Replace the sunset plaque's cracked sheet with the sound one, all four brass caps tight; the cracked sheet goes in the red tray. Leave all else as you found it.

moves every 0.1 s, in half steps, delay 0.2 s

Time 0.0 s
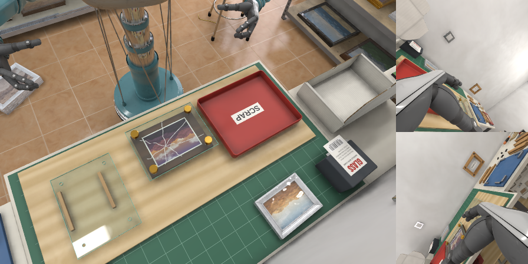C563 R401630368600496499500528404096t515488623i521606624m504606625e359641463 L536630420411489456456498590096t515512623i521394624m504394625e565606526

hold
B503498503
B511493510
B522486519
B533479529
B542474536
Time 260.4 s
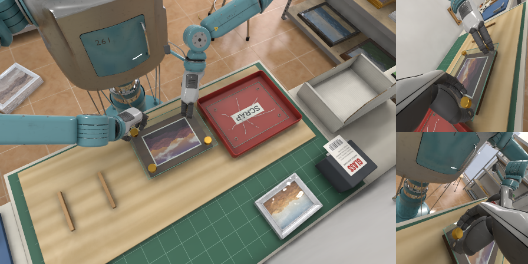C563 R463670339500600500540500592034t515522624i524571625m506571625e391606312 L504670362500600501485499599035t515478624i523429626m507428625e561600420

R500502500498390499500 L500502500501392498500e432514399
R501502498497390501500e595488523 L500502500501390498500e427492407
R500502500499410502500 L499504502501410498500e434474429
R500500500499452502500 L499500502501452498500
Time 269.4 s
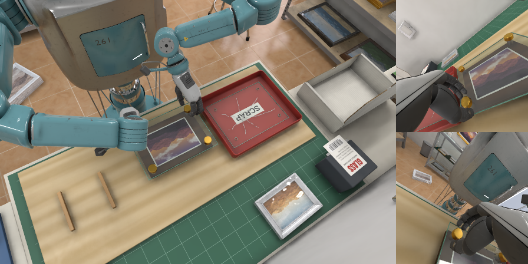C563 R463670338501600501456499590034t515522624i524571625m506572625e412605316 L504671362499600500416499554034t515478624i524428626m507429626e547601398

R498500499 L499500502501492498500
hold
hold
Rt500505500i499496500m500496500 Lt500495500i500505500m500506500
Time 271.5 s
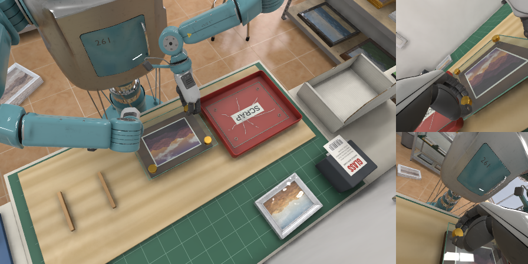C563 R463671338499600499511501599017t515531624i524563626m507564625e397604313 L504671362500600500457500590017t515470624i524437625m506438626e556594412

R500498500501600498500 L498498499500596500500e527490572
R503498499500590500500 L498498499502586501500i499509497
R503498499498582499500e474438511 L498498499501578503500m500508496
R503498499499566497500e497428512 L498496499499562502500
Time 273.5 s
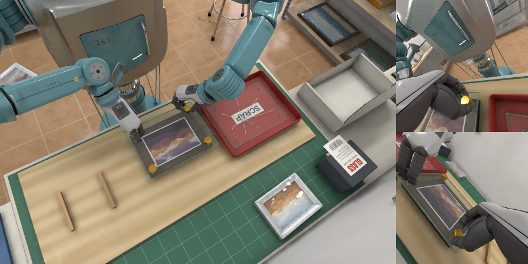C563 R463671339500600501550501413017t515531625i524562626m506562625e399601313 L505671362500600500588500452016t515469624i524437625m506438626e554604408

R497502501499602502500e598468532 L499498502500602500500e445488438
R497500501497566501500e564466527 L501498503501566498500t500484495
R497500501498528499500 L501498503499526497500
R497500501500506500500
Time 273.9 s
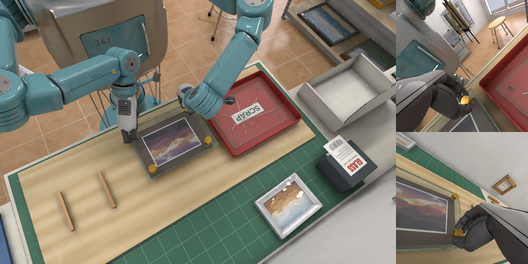C563 R464671339500600500486500401017t515531625i524562626m506562625e417597319 L505671362499600500538501408016t515469624i524437625m506438625e544603395

hold
L502498501
R500500500500500500500
hold
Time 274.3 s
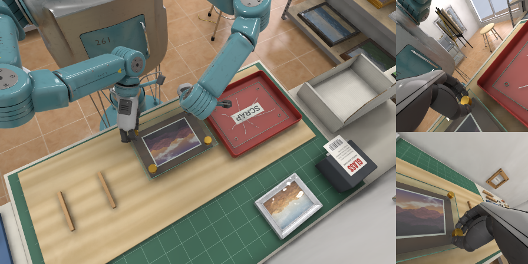C563 R464671339500600499483499402017t516531625i524562626m506562625e418597319 L505671362500600500536500407016t514469624i524437625m506438625e543602395

hold
hold
R497500501500496500500t500511497i499495498m500496498 L502498501500496500500t501490497i499505498m500505498
R497500501500488500500t500502500i500499500m500499500 L502498501500490500500t500498500i500501500m500501500
R497500501500466500500t500499500i500501500m500501500 L502498501500468500500t500501500i500499500m500499500
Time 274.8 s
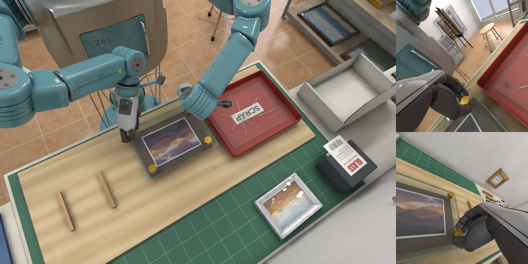C563 R464671339500600499483499402017t516531625i524562626m506562625e418597319 L505671362500600500537500407016t514469624i524437625m506438625e544602395

R498500499500442500500t500498500i500501500m500502500 L502498501500442500500t500501500i500498500m500499500
R500500500502418501500t499498500i500502500m500502500e439472484 L502498501500416500500t501502500i500498500m500498500e546498551
R500500500502402501500t499498500i500502500m500503500 L499498502500400500500t501502500i500497500m500498499
R498498499500396500500t499494499i500507499m500507500e401470484 L499500502500392500500t501507500i500493500m500493499e554490575
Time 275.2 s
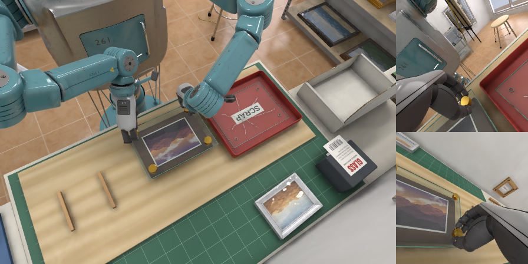C563 R463671339500600500513500401021t516528625i524564626m506564625e410594317 L505671362500600500562500422021t513471624i524436625m506435626e549603401

R499498497501394498500 L499500502499392502500t501506500i500494500m500493499
R501498498501396498500m501504500e401474498 L500498500499392502500m500495500e544480583
R500498500500400500500t500498500e415482502 L500498500499396502500
R500498500502408501500e432494501 L500500500500402500500
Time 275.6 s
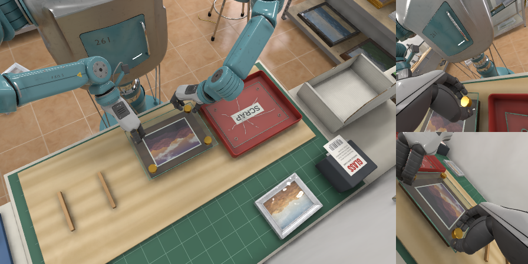C563 R463671338499600500577500436032t515523624i524570625m506571625e390589314 L505671362501600500599499487033t515477625i524429625m506429625e560600417

R501500498502416501500m500501500 L498500499500410500500
R503500499501434498500e490470508 L498500499499432502500
R503496499499458497500 L500496500499458502500
R502498501501474498500 L499498502502472501500
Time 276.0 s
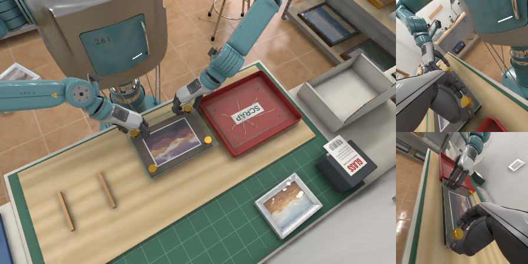C563 R463671338499600499600501495035t515522624i524571625m506571625e382584316 L505671362501600500586499552035t515478624i524429625m506428625e562591427

R500500500502478501500 L498500499500476500500e487464491
R500502500502478501500 L501502498500478500500e481458485
R498500499500478500500e537454519 L500500500500480500500e481462485
R498500499500478500500e529470514 L500500500500478500500
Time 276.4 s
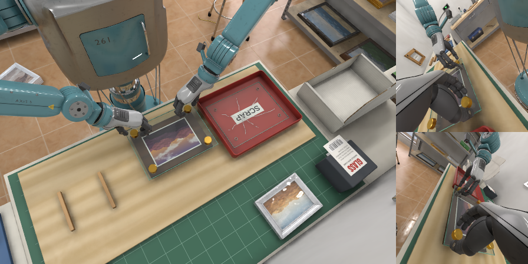C563 R463671339500600500599500516035t515522624i524571625m506572625e387576318 L505671362500600500573500569035t515478624i524429625m506428625e559583425

R504500498498480499500 L499500502502478501500e499496502
R504500500498476499500 L499500502502476501500
R500502500499460502500e437612464 L499502502500462500500e533568531
R497500501499444502500e449626469 L499500497500446500500e534590532
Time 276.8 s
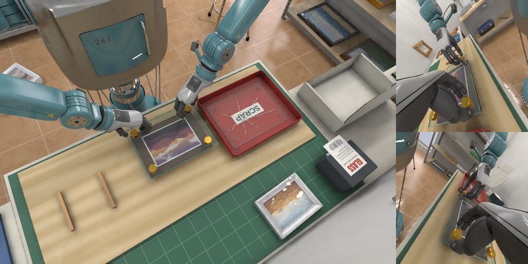C563 R464671339500600500595500531035t515522624i524571625m506572625e387578318 L505671363500600501561500579035t515478624i524429625m506428625e559581425

R496500500502434501500e477612480 L504498498498436499500
R497500498500420500500 L504498498498422499500
R498500499500404500500 L501500498498408499500
R501502498500394500500 L500500500500400500500
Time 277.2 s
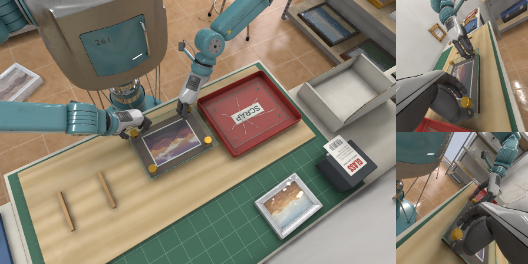C563 R463671338499600500575501566035t515522624i524571625m506572625e382600313 L505671363500600501527499596035t515478624i524429625m506428625e563596429

R501502498500392500500e592520502 L500500500500396500500e465526411
R500500500500392500500 L499502502500394500500e448516397
R500500500500390500500 L499502502499394497500e439512396
R502502501499390502500 L499502502501392498500e433504404
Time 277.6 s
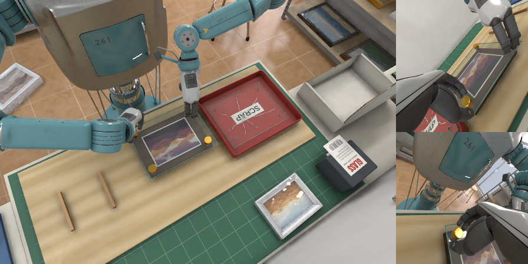C563 R463671338500600500510500600035t515522624i524571625m506572625e399606313 L505671362499600500456499590035t515478624i524429625m506428625e557602412

R501502498497398501500e585488524 L500502500501398498500e427482417
R501500498497434501500 L500500500502434497500e450474449
L499500502501474498500
hold
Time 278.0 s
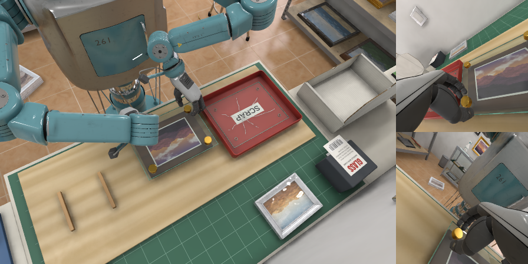C563 R464671338500600500440500580035t515522624i524571625m506572625e415605318 L504671362500600499407500538035t515478624i524429625m506428625e545601396

R500500500500500500500
R500500500
hold
Rt500505500i499496500m500495500 Lt500493500i500505500m500505500
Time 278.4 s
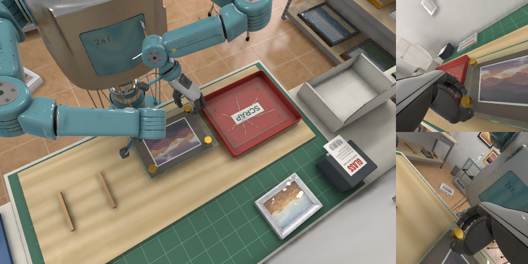C563 R463671338500600500436500577035t515522624i524571625m506572625e415605318 L504671363500600500406500533035t515478624i524429625m506428625e544601396

hold
Li500505500m500505500
Rt500504500i500497500m500495500 Lt500495500i500505500m500505500
Rt500504500i500497500 Lt500496500i500505500m500505500
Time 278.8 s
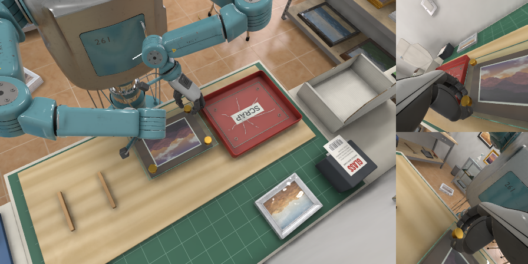C563 R464671338500600500436500577027t515526624i523568625m506567625e415605318 L504671363500600500406500533024t515472625i524433625m506433625e544600396

Rm500495500 Lt500498500i500505500m500505500
Rt500504500i500497500m500499500 Lt500501500i499500500m500505500
Rt500499500i500497501m500501500 Lt501495499i499503499m500501499
Rt499500500i500501501m500499500 L500500500t501488497i499506498m500503498
Rt500506498i500499499m500495498 Lt502483495i499508498m500506497
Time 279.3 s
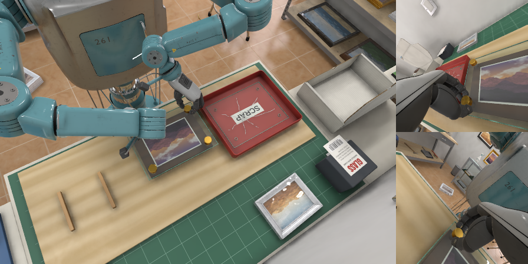C563 R464671338500600500436500577021t515529625i524565625m506564626e415605318 L504671363500600500406500533020t515471625i524436626m506438626e544600396

Rt501512497i499496498m500493498 Lt501487496i499507498m500505498
Rt501508498i500498499m500496498 Lt501487496m500505498
R500500500500514500500t501508498i500498499m500495498 L501498498500514500500
R500498500500540500500t501509498i500497499 L501498498500540500500
R498498499500568500500t501511497i499496499m499494498e449498484 L501498498500568500500e533474538
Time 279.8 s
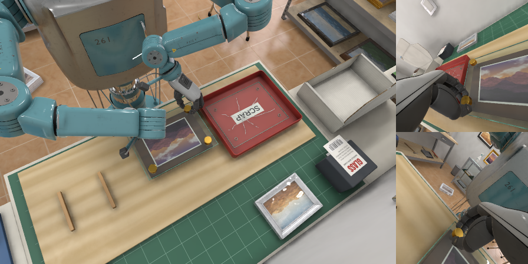C563 R464671338500600500437500578019t515530624i524564625m507564625e415605318 L504671363500600500406500534017t515469624i524437626m506438625e545600396

R498500499500592500500m499493498 L500498500500590500500t502485496i499508498m500506498
R498498499500604500500t501512497i499495499e410494480 L500496500500604500500t502484495e557470582
R499498502500610500500t502513496i499494499m500492497 L501498498500608500500t502482494i498509497m500507497
R499498502500610500500t502515495i499493498m500491496e403482492 L501498498500606500500e550476596
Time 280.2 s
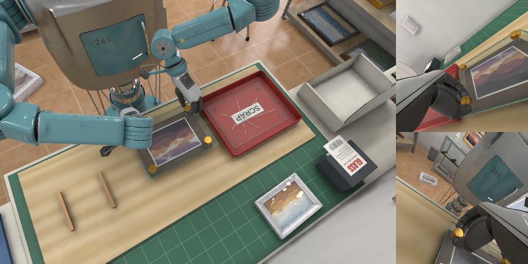C563 R463671338500600499485501599018t515531624i524564625m506563625e401605314 L505671363500600500436500577017t515469624i524437626m506438625e554595408

R500498500501608498500 L498496499499602502500
R500498500501600498500e428462504 L498496499501596503500
R500498500501590498500 L498498499501586503500
R502498501499580497500 L498498499499578502500e492464512
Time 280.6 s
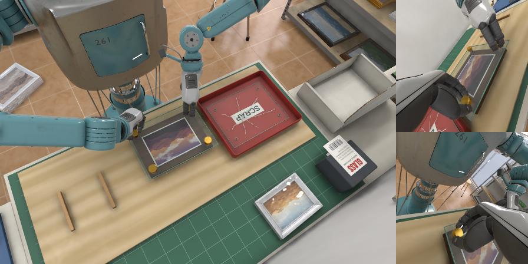C563 R463671338499600499559501581017t516531624i524563625m506563625e383600313 L505671363500600501506499600016t515469624i524437625m506438625e561590425

R502496501501560498500e498430511 L497496498499558502500
R502496501501540498500 L496496500499540502500
R502498501500530500500 L496498502500530500500
R502498501500528500500e513464509 L497498501500528500500e471454474
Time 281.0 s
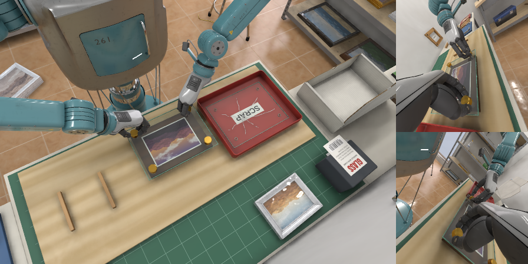C563 R463671338500600499591500542017t516531624i524563625m506562625e381587315 L505671362500600500552500586016t515469624i524437625m506438625e559581425

R502498501502528501500 L497498501500528500500e483480482
R502498501502528501500e492514497 L498498499498528499500
R502500504500532500500t500516495m500493497 L498498499500532500500
R502500504500546500500e464570486 L497498501500548500500e546602528
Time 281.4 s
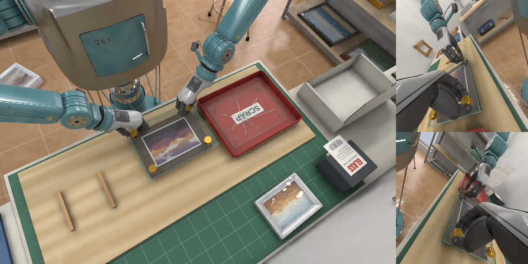C563 R463671338499600500597501523017t516530624i524563625m506562625e382583316 L505671362500600500568500574016t515469624i524437625m506438625e556577423

R502500501500562500500 L497498501500564500500e532608513
R501498498500576500500 L499498502502578501500
R501498498498590499500 L499498502502592501500
R501500498498598499500 L499498502501604503500e478540438
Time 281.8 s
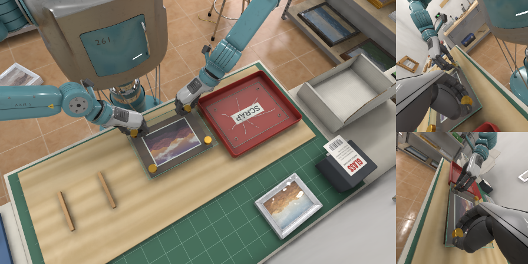C563 R463671339499600500599501488017t514531624i524563625m506563625e378596314 L505671362501600500590499544016t515469624i524437625m506439625e562597425

R501500498498604499500 L501498503499608502500
R501500498498608499500e609520501 L501498503500610500500e455516419
R500500500500610500500e617514511 L499500502500610500500
R500500500499610502500e616504520 L500500500500610500500
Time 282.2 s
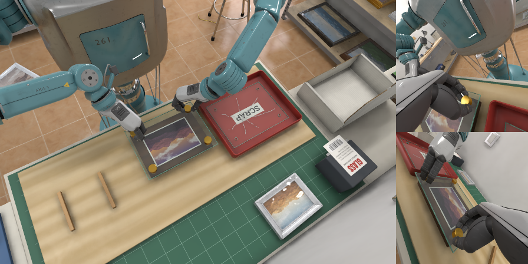C563 R463671339500600500568500426017t514531624i524563625m506563625e394603313 L505671362500600500596500472016t515469624i524437625m506438625e556604410

R500500500498610503500e614478531 L500500500500610500500e441492429
R500500500496592502500t503516495i499496499m499492497e589472529 L502498501501590498500
R500498500497552501500 L502498501501550498500
hold
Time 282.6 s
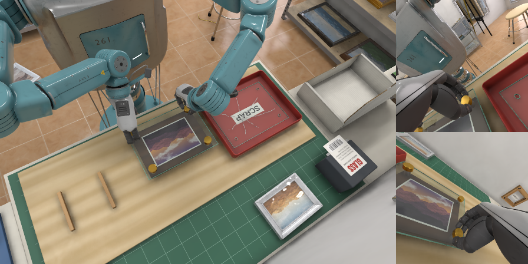C563 R463671339501600500498500400017t514531624i524563625m506563625e415600318 L504671362499600500548500413016t515469624i524437625m506438625e544603396

hold
R501500498501498503500t502513497m500494498 L502498501498496499500t501486496i499507498m499505498
R501500498501490503500t500505499i500498500m500498499 L503498502498488499500t500495498i500503499m500502499
R501500498499468502500t500499500i500501500m500501500 L503498502500466500500t500501500i500499500m500499500e519496519
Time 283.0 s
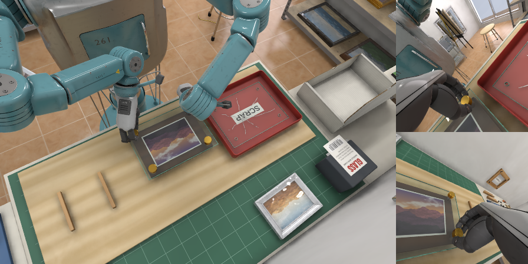C563 R463671339501600500484500401017t515531624i523563625m506562625e417600318 L504671362500600501536501407016t515469624i524437625m506438625e543603395

R501498498500444500500 L503498502500442500500t501501500
R501498498500418500500t500499500i500502500m500502500e437470483 L502498501500416500500t501501500i500498500m500498500e545498548
R499500497502402501500t500499500i500503500m500503500 L502500501500398500500t501502500i500497500m500498500
R498500499501394503500t499496500i500506500m500506500e401470484 L502498501500392500500t501505500i500495500m500495500e555492576
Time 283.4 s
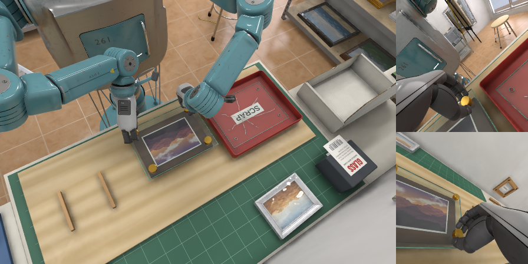C563 R464671339500600500513500401021t515528624i523564625m505564625e410597316 L505671362500600500562500421020t514471624i524436625m506436625e549603401

R498498499500394500500t499495499m500506500 L500498500500390500500t501506500i500494500m500493499
R498498499500396500500t499495499i500504500m501505500e400474497 L497500501500392500500m500494500e542480579
R498500499500400500500t500497500 L499500502499394502500m500497500
R500500500502406501500 L500498500499402502500e523462565
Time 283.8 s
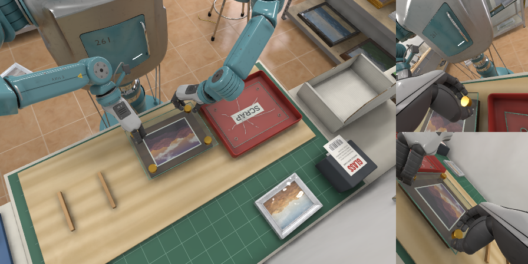C563 R464671338500600500577500436031t515524624i523569625m506570625e389591314 L505671362501600501599499487031t515476624i524430625m506430625e559600417

R500500500502414501500e471462512 L500498500499410502500
R501498498501436498500t500501500i500501500 L498498499500432500500
R501498498501460498500 L498498499499458502500
R502500501501476498500 L498500499500476500500
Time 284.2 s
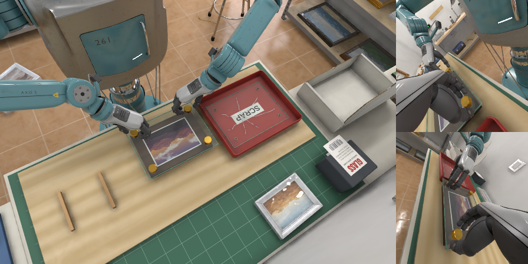C563 R464671339499600499600501496035t515521624i524571625m506571625e382584316 L505671363501600500585499552034t515478624i524429625m506428625e562590427

R502500501500480500500 L500500500500480500500
R499500502500480500500 L500500500500480500500e485462490
R498498499500482500500e537456519 L500500500500480500500
R497500501501482503500e532466516 L500500500500480500500
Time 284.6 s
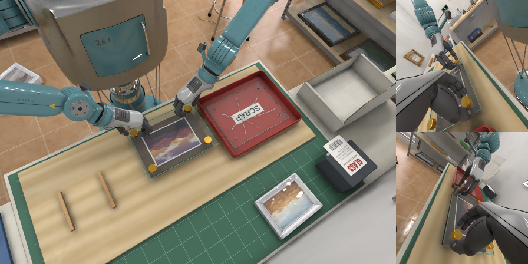C563 R464671339500600500599500515034t515522624i524571625m506571625e387577318 L505671362500600500574500567034t515478624i524429625m506428625e559583426

R501502498500482500500e517488506 L500500500500482500500e490480493
R506500499498480499500 L499500502502482501500
R503500499500476500500e449576469 L499500502502476501500
R499500502502460501500e436614463 L497502501500462500500e533562531
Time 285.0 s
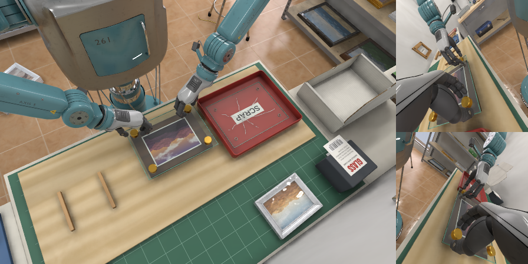C563 R464671338500600499596500528034t515522624i524571625m506571625e390574319 L505671362500600500564500577034t515478624i524429625m506428625e557579424

R496502500500446500500e452624471 L499500497500448500500e534588532
R497500501500434500500e483606482 L504498498498438499500
R498500499500420500500 L506500499498422499500
R498500499500404500500 L503500499500408500500
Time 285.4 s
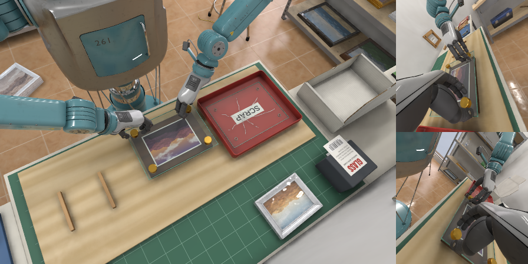C563 R464671338500600500583501556034t515522624i524571625m506571625e381597313 L504671363500600501539499592034t515478624i524429625m506428625e563593429

R499502497500394500500 L500500500500400500500
R501502498500392500500e590520504 L500500500500396500500
R500500500500392500500 L500502500498394499500e448520397
R502500501498390499500 L500502500499392497500e437512395
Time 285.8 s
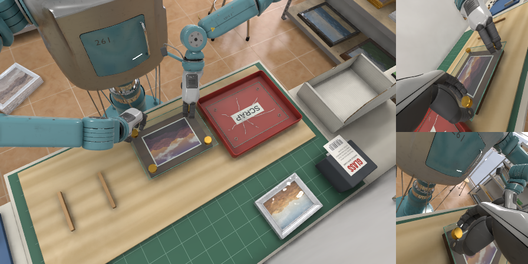C563 R464671338500600500528500596034t515522624i524571625m506571625e394606313 L505671363499600501474499597034t515478624i524429625m506428625e560602417

R500502500497390501500e596496521 L499502502501392498500e430504402
R501502498497398501500e586486525 L499502502503398499500e430478417
R501500498499434502500 L499500502502434497500
R500500500499474502500 Le478484479
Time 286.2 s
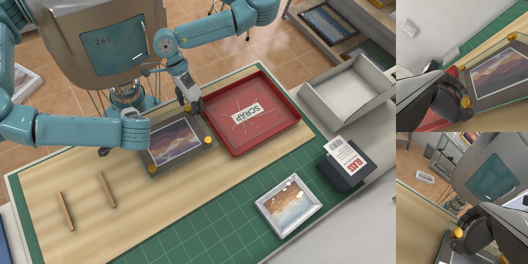C563 R464671338500600500453500588034t515522624i524572625m506571625e413606317 L504671363499600499414499551034t515478624i524429625m506428625e547602398

hold
hold
hold
Rt500504500i500497500m500495500 Lt500495500i500505500m500505500
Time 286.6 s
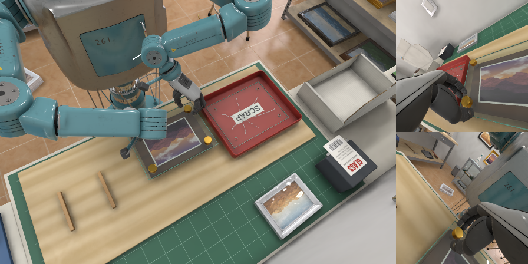C563 R464671338500600500436500577034t515522624i524571625m506571625e416605318 L504671363500600500406500533034t515478624i524429625m506428625e544600395

hold
Rt500504500i500497500 Lt500495500i500505500m500505500
Rt500503500i500497500m500495500 Lt500496500i500505500m500505500
Rt500503500i500497500m500495500 Lt500496500i500505500m500505500
Rt500503500i500497500m500495500 Lt500496500i500505500m500505500
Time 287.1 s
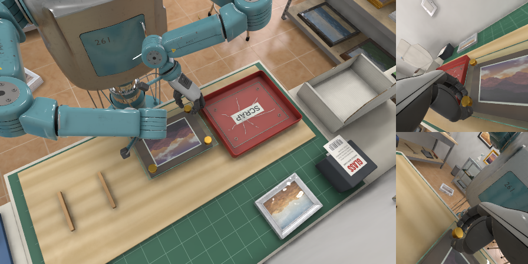C563 R464671338500600500436500577026t515526624i524568625m506567625e416605318 L504671363500600500406500533024t515473624i524434625m506433625e544600395

Rt500503501i500497501m500501500 Lt500501500i499500500m500505500
Rt500503500i500499500 Lt500495499i499504499m500502499
Rt500504500i500502500 Lt501488497i498507498m500504498
Rt500505500
